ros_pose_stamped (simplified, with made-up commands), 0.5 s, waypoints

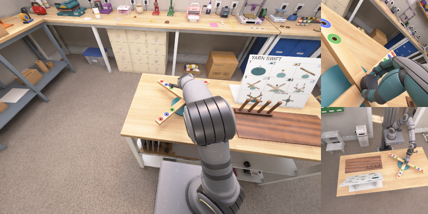R 538 82 96, -2 1 -100, 90 -44 -2, 28, tips 13 19 104, 20 60 105, 6 59 105. Base. Head 8 52. Camera 14 169 643, 61 8 -79, 14 -99 0
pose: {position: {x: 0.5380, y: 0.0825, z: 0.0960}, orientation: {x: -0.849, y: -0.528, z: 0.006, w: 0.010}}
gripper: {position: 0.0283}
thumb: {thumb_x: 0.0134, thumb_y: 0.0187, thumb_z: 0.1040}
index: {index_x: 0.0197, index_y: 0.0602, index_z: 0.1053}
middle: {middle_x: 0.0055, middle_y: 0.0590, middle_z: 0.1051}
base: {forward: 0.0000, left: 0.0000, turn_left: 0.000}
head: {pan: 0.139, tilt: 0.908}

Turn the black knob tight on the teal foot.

pose: {position: {x: 0.5379, y: 0.0843, z: 0.0972}, orientation: {x: -0.998, y: 0.058, z: 0.000, w: -0.001}}
gripper: {position: 0.0135}
thumb: {thumb_x: 0.0150, thumb_y: 0.0283, thumb_z: 0.1022}
index: {index_x: 0.0191, index_y: 0.0539, index_z: 0.1038}
middle: {middle_x: 0.0050, middle_y: 0.0527, middle_z: 0.1037}
base: {forward: 0.0001, left: 0.0002, turn_left: 0.000}
